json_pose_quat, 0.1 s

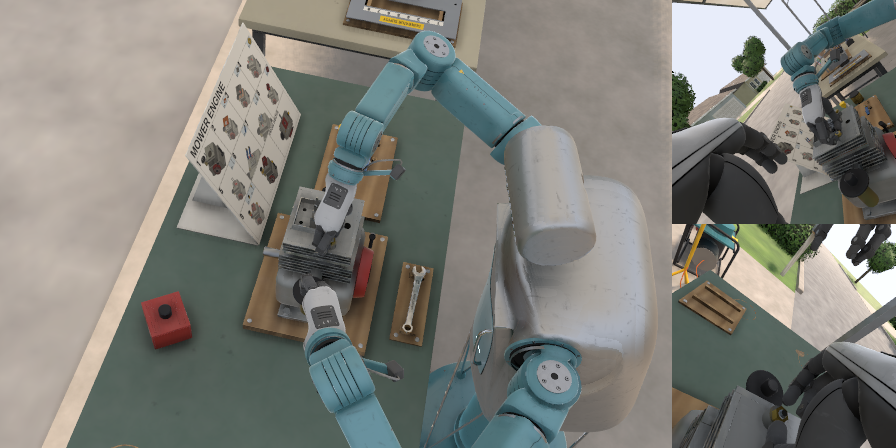R 485 -26 1001, 2 4 -100, 32 95 4, 10, tips 17 29 107, 18 65 107, 6 44 74. L 479 211 1127, 13 -32 -94, -35 87 -34, 82, tips 15 2 125, 21 -96 126, 4 -96 125. Base. Camera 459 779 2169, 1 -59 -81, -99 -14 9
{"right": {"position": [0.485, -0.026, 1.001], "rotation": [0.005, 0.164, 0.986, 0.020], "gripper": 0.010, "thumb": [0.017, 0.029, 0.107], "index": [0.018, 0.065, 0.107], "middle": [0.006, 0.044, 0.074]}, "left": {"position": [0.479, 0.211, 1.127], "rotation": [0.033, -0.187, 0.967, -0.171], "gripper": 0.082, "thumb": [0.015, 0.002, 0.125], "index": [0.021, -0.096, 0.126], "middle": [0.004, -0.096, 0.125]}, "base": [0.000, 0.000, 0.000]}

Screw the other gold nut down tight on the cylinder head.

{"right": {"gripper": 0.008, "thumb": [0.017, 0.032, 0.107], "index": [0.018, 0.062, 0.108], "middle": [0.006, 0.044, 0.075]}}
